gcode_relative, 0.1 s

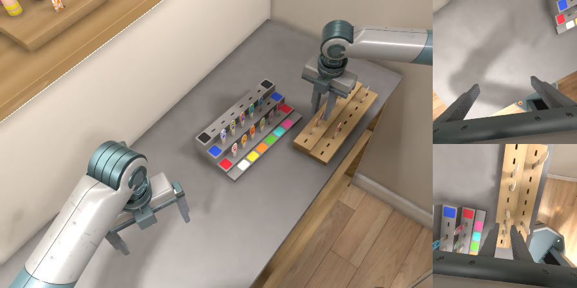R 612 -237 97, -1 0 -100, -92 -38 1, 28. L 471 315 213, 0 0 -100, 0 -100 0, 128. Base. Camera 123 288 952, 53 -21 -82, -47 -88 -8

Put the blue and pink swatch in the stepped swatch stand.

G4 P0
